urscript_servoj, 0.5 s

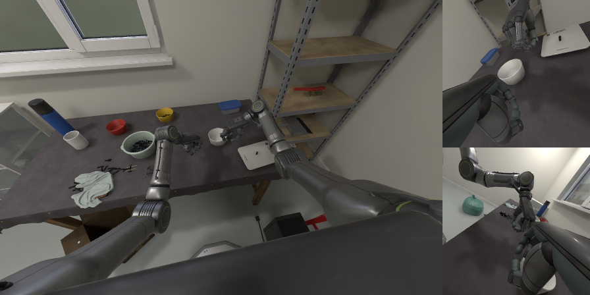R joints 42 16 60 69 -96 -71, 693 -167 95, -11 25 -96, 8 97 24, 4, tips 20 40 128, 21 72 129, 8 52 88, -12 48 78, -25 47 71. L joints 32 -6 82 19 -84 -29, 683 30 55, -7 -5 -100, -71 70 1, 0, tips 21 -46 128, 23 -63 130, 8 -53 77, -12 -50 69, -26 -48 62. Torso joints 725. Camera 133 -15 729, 63 -12 -77, -19 -98 0
servoj([0.7348, 0.2830, 1.0416, 1.2004, -1.6738, -1.2420]) # right
rq_move(245) # right
set_thumb([0.020, 0.040, 0.128]) # right
set_index([0.021, 0.072, 0.129]) # right
set_middle([0.008, 0.052, 0.088]) # right
set_ring([-0.012, 0.048, 0.078]) # right
set_little([-0.025, 0.047, 0.071]) # right
servoj([0.5631, -0.1109, 1.4367, 0.3394, -1.4584, -0.5012]) # left
rq_move(255) # left
set_thumb([0.021, -0.046, 0.128]) # left
set_index([0.023, -0.063, 0.130]) # left
set_middle([0.008, -0.053, 0.077]) # left
set_ring([-0.012, -0.050, 0.069]) # left
set_little([-0.026, -0.048, 0.062]) # left
set_torso([0.725])

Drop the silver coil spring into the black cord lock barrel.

set_middle([0.007, 0.052, 0.088]) # right
servoj([0.6718, -0.1327, 1.1035, 0.5669, -1.5188, -1.0455]) # left
set_thumb([0.022, -0.048, 0.126]) # left
set_index([0.023, -0.060, 0.128]) # left
set_little([-0.025, -0.048, 0.063]) # left
